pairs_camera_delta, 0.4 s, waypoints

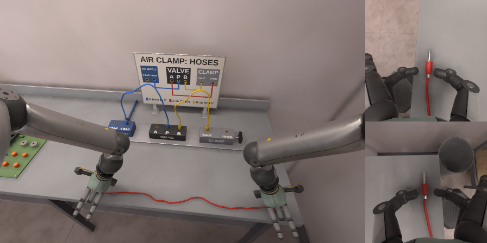R 366 326 678, 49 71 51, -9 62 -78, 28, tips 0 -24 129, 23 103 129, 0 22 131, -23 102 129. L -358 285 729, -51 65 57, 9 -61 78, 28, tips 0 24 129, 23 -103 129, 0 -22 131, -23 -102 130. Base. Camera 742, 0 -70 -71

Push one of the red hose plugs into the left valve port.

R: position x=+6 y=+15 z=+16 rotation rx=+0.1 ry=-0.1 rz=-0.1 grip=+1 thumb thumb_x=+0 thumb_y=-1 thumb_z=+0 index index_x=+0 index_y=-1 index_z=+0 middle middle_x=+0 middle_y=+1 middle_z=+0 ring ring_x=+0 ring_y=+0 ring_z=+0 | L: position x=-4 y=+15 z=+19 rotation rx=+0.2 ry=+0.2 rz=+0.0 grip=+1 thumb thumb_x=+0 thumb_y=+0 thumb_z=+0 index index_x=+0 index_y=+0 index_z=-1 middle middle_x=+0 middle_y=+0 middle_z=+0 ring ring_x=+0 ring_y=+0 ring_z=+0 | base forward=+0 left=+0 turn_left=+0.0
